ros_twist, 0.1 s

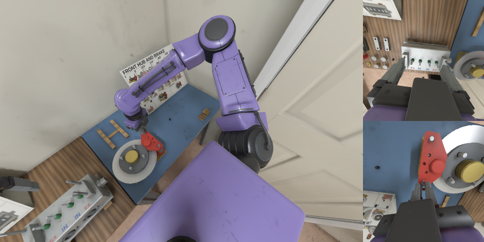R 443 -129 139, 0 1 -100, -40 92 1, 14. L 448 286 244, 0 0 -100, 0 -100 0, 94. Base. Head -46 56. Camera 100 -51 660, 39 -40 -83, -72 -70 0

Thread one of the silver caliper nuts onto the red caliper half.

right_twist: {linear: {x: 0.001, y: 0.000, z: -0.016}, angular: {x: 0.00, y: 0.00, z: 0.00}}
right_gripper: {position: 0.008}
left_twist: {linear: {x: 0.000, y: 0.000, z: 0.000}, angular: {x: 0.00, y: 0.00, z: 0.00}}
left_gripper: {position: 0.094}
cmd_vel: {linear: {x: 0.000, y: 0.000}, angular: {z: 0.00}}
head: {pan: 0.00, tilt: 0.00}
